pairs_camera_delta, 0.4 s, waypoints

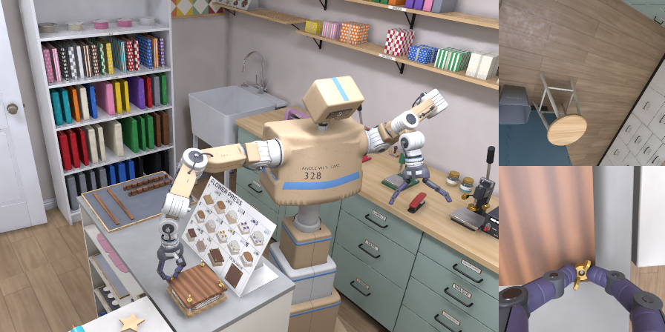R -278 394 1538, -5 88 48, -86 20 -46, 8, tips 0 -13 145, 0 12 146. L 621 141 1570, 16 98 11, 84 -8 -53, 126, tips 0 101 127, 0 -100 130. Base. Camera 2031, 5 -88 -48

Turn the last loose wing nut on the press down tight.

R: position x=+0 y=+0 z=+0 rotation rx=+0.0 ry=-0.2 rz=-0.1 grip=-8 thumb thumb_x=+0 thumb_y=+3 thumb_z=-1 index index_x=+0 index_y=-5 index_z=-2 | L: position x=+0 y=+0 z=+0 rotation rx=-0.1 ry=+0.0 rz=+0.0 thumb thumb_x=+0 thumb_y=+0 thumb_z=-1 index index_x=+0 index_y=-2 index_z=-1 | base forward=+0 left=+0 turn_left=+0.0
